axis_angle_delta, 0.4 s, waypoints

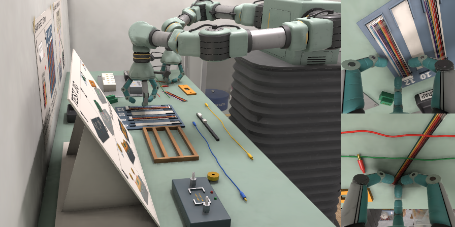R 419 -335 0, 1 1 -100, -51 -86 -2, 16, tips 0 -18 133, 13 8 132, -12 8 132. L 594 12 25, -1 5 -100, -7 100 5, 49, tips 0 32 133, 28 -16 133, -28 -17 134. Base. Camera 766 1240 446, -21 -92 -35, -98 21 3

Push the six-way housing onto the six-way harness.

right position: -5.0 -0.3 0.0; rotation: 0.01 0.00 1.00 10.5; gripper: 0.1; thumb: 0.0 0.4 -0.3; index: 0.1 -0.2 0.0; middle: 0.1 -0.4 -0.2
left position: 0.0 0.0 0.0; gripper: 4.9; thumb: 0.0 0.0 0.0; index: 0.0 0.0 0.0; middle: 0.0 0.0 0.0
